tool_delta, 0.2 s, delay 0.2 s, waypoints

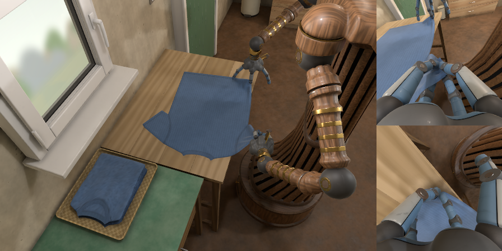R 341 1309 1446, 0 100 0, -25 0 -97, 0, tips 0 -8 179, 116 0 177, 0 11 179, -116 0 177. L 316 1296 978, 7 39 92, 86 -49 14, 0, tips 0 9 180, 11 2 180, -2 -9 183, -13 -2 181. Base. Camera 2135, -4 77 63, 100 6 0

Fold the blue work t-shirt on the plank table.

R497500495500499500500t500533475i500500500m500456463r500500500 L528505489502498480500t500466474i456498461m502554456r549502458 B500500500
